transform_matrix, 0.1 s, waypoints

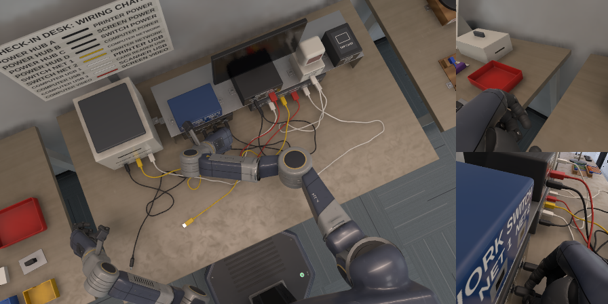R 598 -61 791, 46 -4 -89, -7 -100 1, 0, tips 12 37 123, 16 57 125, 7 45 63, -10 43 55, -22 42 50. L 460 410 875, 37 -28 -88, -61 -79 -1, 13, tips 17 -27 107, 17 -67 108, 6 -43 74, -10 -41 66, -21 -39 60. Base. Camera 302 36 1996, 17 -8 -98, -42 -91 0
right matrix: 0.884 -0.071 0.462 0.598 -0.061 -0.997 -0.038 -0.061 0.464 0.006 -0.886 0.791; gripper: 0.000; thumb: 0.012 0.037 0.123; index: 0.016 0.057 0.125; middle: 0.007 0.045 0.063; ring: -0.010 0.043 0.055; little: -0.022 0.042 0.050
left matrix: 0.699 -0.610 0.374 0.460 -0.541 -0.792 -0.281 0.410 0.468 -0.006 -0.884 0.875; gripper: 0.013; thumb: 0.017 -0.027 0.107; index: 0.017 -0.067 0.108; middle: 0.006 -0.043 0.074; ring: -0.010 -0.041 0.066; little: -0.021 -0.039 0.060
base: 0.000 0.000 0.000

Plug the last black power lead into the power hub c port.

right matrix: 0.882 -0.063 0.468 0.603 -0.054 -0.998 -0.033 -0.060 0.469 0.004 -0.883 0.790; thumb: 0.019 0.069 0.108; index: 0.023 0.024 0.107; little: -0.022 0.042 0.051
left matrix: 0.707 -0.600 0.374 0.461 -0.530 -0.800 -0.281 0.411 0.468 0.001 -0.884 0.874; gripper: 0.014; index: 0.017 -0.068 0.108; middle: 0.006 -0.044 0.073; ring: -0.010 -0.041 0.065; little: -0.021 -0.039 0.059
